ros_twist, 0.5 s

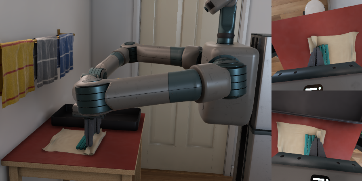R 580 -91 29, 0 0 -100, -100 0 0, 2. L 578 55 28, 1 0 -100, 100 0 1, 2. Base. Camera 272 1220 539, 10 -97 -23, -99 -11 3

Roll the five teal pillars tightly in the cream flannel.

right_twist: {linear: {x: -0.024, y: 0.002, z: 0.029}, angular: {x: 0.00, y: 0.00, z: 0.00}}
right_gripper: {position: 0.002}
left_twist: {linear: {x: -0.023, y: 0.001, z: 0.029}, angular: {x: 0.00, y: 0.00, z: 0.00}}
left_gripper: {position: 0.001}
cmd_vel: {linear: {x: 0.000, y: 0.000}, angular: {z: 0.000}}
